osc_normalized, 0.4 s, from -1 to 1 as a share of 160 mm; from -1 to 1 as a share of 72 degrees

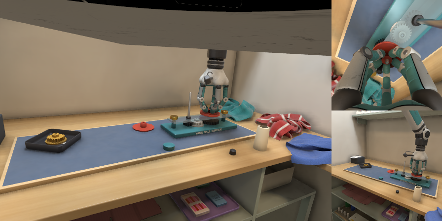R 723 -54 89, 0 0 -100, 99 11 0, 22, tips 0 -19 147, 19 -6 147, 11 15 147, -11 15 147, -18 -5 147. Camera -28 181 289, 96 -8 -27, -7 -100 5

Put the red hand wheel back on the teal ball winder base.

[0.002, 0.005, 0.028, 0.000, 0.000, 0.000, 0.42, 0.000, -0.048, -0.003, 0.045, -0.014, -0.003, 0.031, 0.045, -0.003, -0.031, 0.041, -0.003, -0.055, -0.017, -0.003]
